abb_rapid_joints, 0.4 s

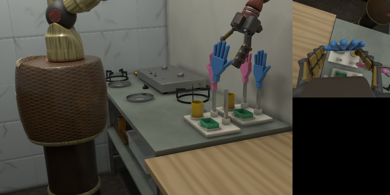R joints 18 61 2 50 -12 95 136, 667 -273 1117, -51 -5 -86, -40 89 19, 98. Torso joints 379. Base. Camera 216 -1432 1322, 11 96 -27, 99 -13 -5
MoveAbsJ [18.5,61.1,1.9,49.8,-11.9,95.5,136.2], vmax, fine, tool0;
g_MoveTo 98.2;
Set_torso [378.8];
Set_base [0.0,0.0,0.0];

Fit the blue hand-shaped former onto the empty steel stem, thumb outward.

MoveAbsJ [16.8,64.9,1.2,44.8,-11.6,93.8,156.6], vmax, fine, tool0;
g_MoveTo 88.8;
